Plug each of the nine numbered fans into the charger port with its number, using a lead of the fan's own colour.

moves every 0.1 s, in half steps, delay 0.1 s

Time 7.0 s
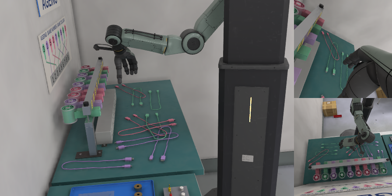C522 R463619627500600500525500597115t519487648i527625649m505626650r484626645e544576604

B500500527
R500500494 B500500535
B500500541
R499498498 B500500547
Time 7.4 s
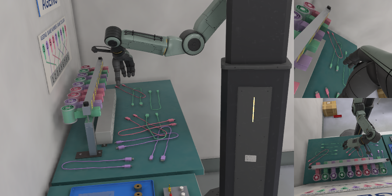C522 R461619616500600500518500598115t519487648i527625649m505626650r484626645e544576599

B500500553
B500500558
B500500561
B500500563
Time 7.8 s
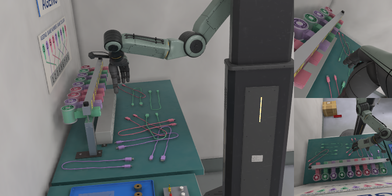C522 R459619592500600500502500600115t519487648i527625649m505626650r484626645e543576589

R502500499 B500500566
B500500567
B500500567
B500500565
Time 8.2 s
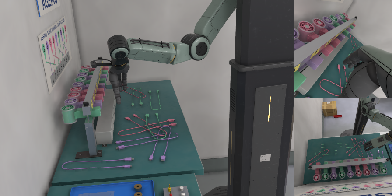C522 R462619562500600500482500598115t519487648i527625649m505626650r484626645e545576576

B500500563
B500500561
B500500557
B500500552
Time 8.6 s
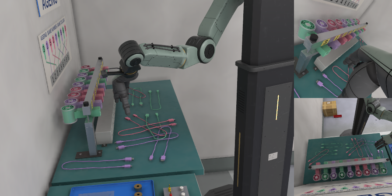C522 R470619535500600500463500593115t519487648i527625649m505626650r484626645e549576564

B500500546
B500500540
B500500533
R499500503 B500500526
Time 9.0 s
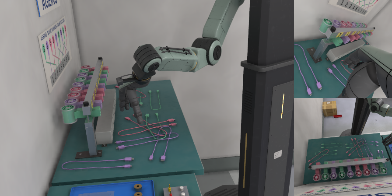C522 R480619515500600500450500587115t519487648i527625649m505626650r484626645e554576556

B500500519
B500500511
R499500503
hold
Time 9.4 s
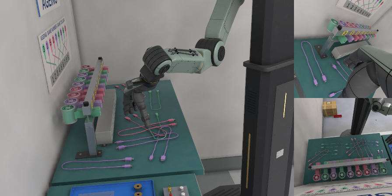C522 R485619508500600500445500584115t519487648i527625649m505626650r484626645e556576553

hold
hold
hold
Ri498500500m500485500r500494501
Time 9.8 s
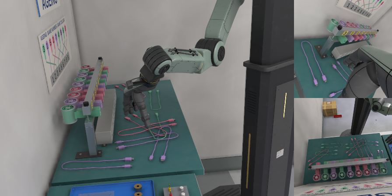C522 R485619508500600500445500584115t519487648i527625649m505626650r484626645e556576553

Ri495500500m500453488r500468498
Ri493500499m502433460r501430472
Rm503445443r503431442
Rm503474453r505460441
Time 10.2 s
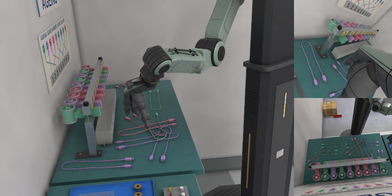C522 R485619508500600500445500584089t519487648i522625649m506566625r480571633e556576553

Rm501494477r503489464
Rm500499493
Rr500500494
hold
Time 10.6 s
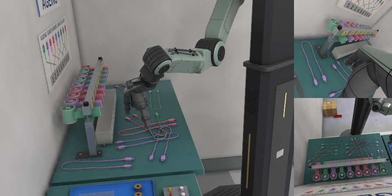C522 R485619508500600500445500584083t520487647i520625648m508553590r487547583e556576553

R501496502498494501500t500503501i499490502r500501497
R501488508497484503500t500506501i499487502
R500488522496474506500t500509501i500485501
R498498538493464509500t500511500i500488500
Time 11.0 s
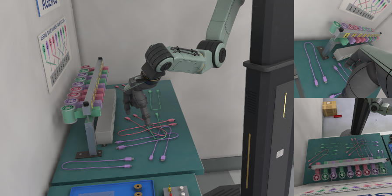C522 R484618509498600498438500579073t520491649i519614650m508552589r487549580e557579555

R498508553490458508500t500511500i500489500
R499518565490454508500t500511500i500490494
R497524575489454509500t500511500i501489488
R498528583488456507500t500510497i502490484
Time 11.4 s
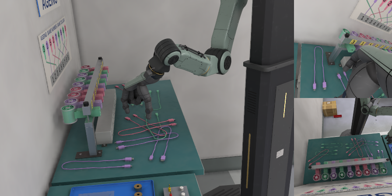C522 R484620521494599490416500555052t520505649i520599647m508552589r487549580e566591571

R498532592488456507500t500510490i502491486
R497534597489458505500t502511483i502491492
R498536598489462505500t502509483i502491497
R499534596489466505500t502509489i501494499
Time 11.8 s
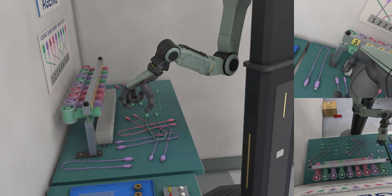C522 R483627541496598480403501524031t521519636i522586631m508552589r487549580e579601594

R498534594490472502500t500509496i500495500
R498534592492476501500t500510499i500495500
R498534592494478502500
R498534594496480502500t500502499
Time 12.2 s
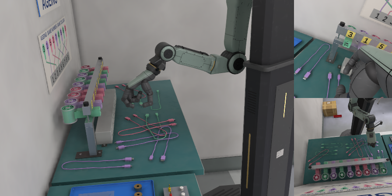C522 R482634561500596472400500502016t522530629i523579631m508552589r487549580e591603606

R498536598496484500500t500501500
R498536603496488500500t500501500
R499536605t500503500
R498536603502498499500t500501499i500498499
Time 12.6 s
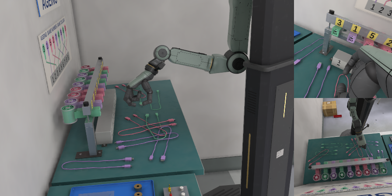C522 R482642583503595469400500491013t522533629i523578631m508552589r487549580e595603608

R498536603502498499500i500499500
R497534606t500501500i500501500
R497534606i500501500
R498532603
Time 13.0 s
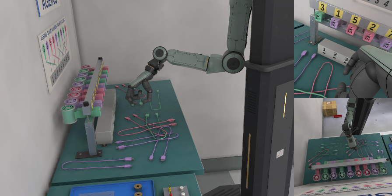C522 R481649606503595469401500490012t522534628i523578630m508552589r487549580e592603609

R498532603
R497530606
R497530606
R497528606
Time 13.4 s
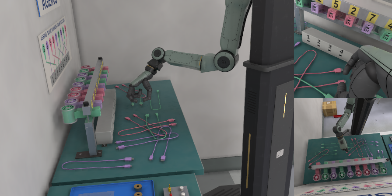C522 R480656629503595469401500490011t522535629i523578630m508552589r487549580e585602614

R497526606
R495524606
R495520602
R495516596
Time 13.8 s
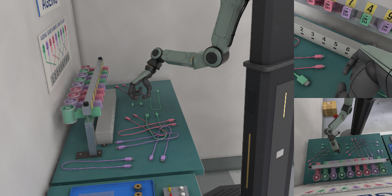C522 R479662652503595469401500490011t522535629i523578630m508552589r487549580e576600624

R496514582
R494512568
R496518541
R497526514
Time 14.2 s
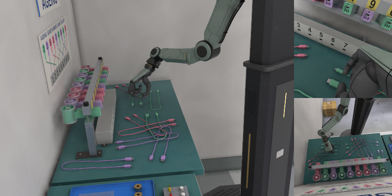C522 R478665669503595469401500490011t522535629i523578630m508552589r487549580e567595636

R500522500
hold
hold
hold
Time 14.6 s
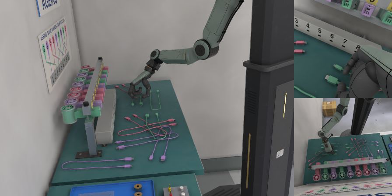C522 R478669670503595469401500490011t522535629i523578630m508552589r487549580e566593638

R500516500
R501530502
R501530502501500502500
R501522502
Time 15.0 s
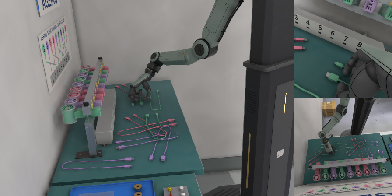C522 R478673670503595469401500490011t522535629i523578630m508552589r487549580e565593639

R500516500
R500512500
R499514498
R499518498
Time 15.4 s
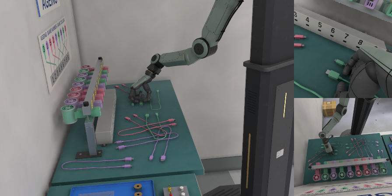C522 R478675670502595470400499490011t523535628i524578630m508552589r487549580e564592640

Ri500500501
hold
Rt499502500i500498500m500500499r500500499
R500518496t499504499i500496499m500500496r500500496
R501516497t499506499i500495498
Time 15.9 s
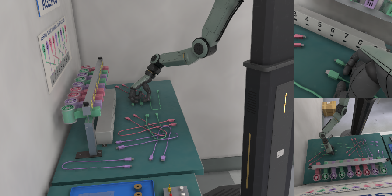C522 R477676670502595470400499490010t524536627i524576629m508552589r487549579e564592640

R502506499t500512497i502489496m500500496r500500496
R502496499t501519493i503484492m500500496r500500497
R502494495t501517493i503485493m500500496r500500497
R502496490t500510497i501492498m500500496r500500497
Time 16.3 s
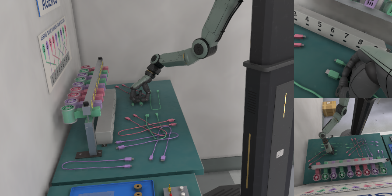C522 R477675670503595470400500490000t524549623i526564624m508552583r487549574e564593640

R502502490t498491505i498508507m500500507r500500506
R501504497
R502506499t499491504i498508504
hold
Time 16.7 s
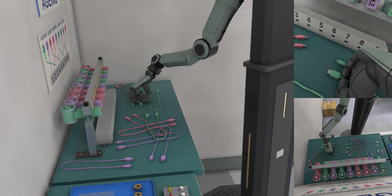C522 R478675669502595470400499490000t523543627i524570630m508552588r487549579e565593639

Rt499496502i499503501
hold
R500500500t499495502i499503501
Rt499495502
Rt500496502
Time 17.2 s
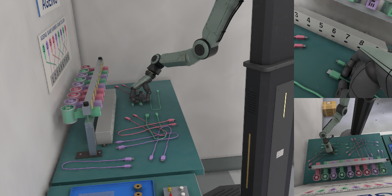C522 R478675669502595470400499490003t522541628i524573630m508552589r487549580e565593639

Ri500499500
Ri500499500
Rt499498502
R502506499
R504508498
hold
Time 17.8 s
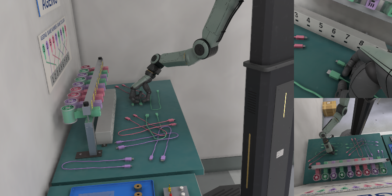C522 R478675669502595470400499490004t522539628i524573631m508552589r487549580e565593639

R502508499
Rt499498503
hold
hold
hold
hold
hold
Rt498497503
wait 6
Rt498496503
hold
hold
hold
hold
Rt497496502
hold
hold
hold
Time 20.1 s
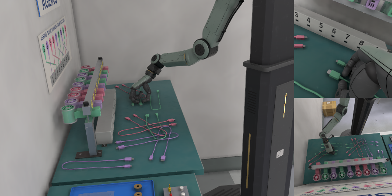C522 R478675669503595470400500490004t522540628i524573631m508552589r487549580e565593639

hold
hold
hold
Rt498496503
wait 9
Rt498497504
hold
hold
hold
Rt498496503
Rt498496502
hold
hold
hold
hold
hold
hold
Rt498496502
hold
hold
hold
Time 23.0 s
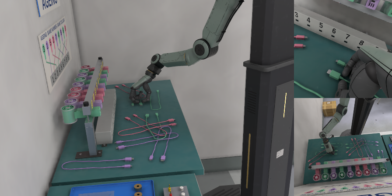C522 R478675669503595470400500490004t522540628i524573631m508552589r487549580e565593639

hold
R502506499t498497502
R502500499
R502494499
R502486499
R502482499t501500500
R500480500t501502499
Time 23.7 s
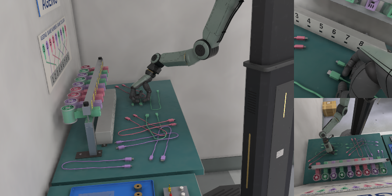C522 R478674669503595470400500490006t520537630i524573631m508552589r487549580e566594638

R500482500t502503499
Rt501502499
R499498503
hold
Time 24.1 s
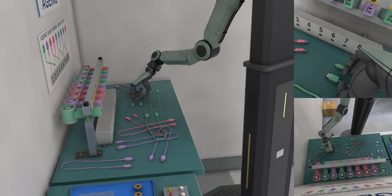C522 R478670669502595470400499490004t522539629i524573631m508552589r487549580e567594637

hold
hold
hold
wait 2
R499514498499500498500
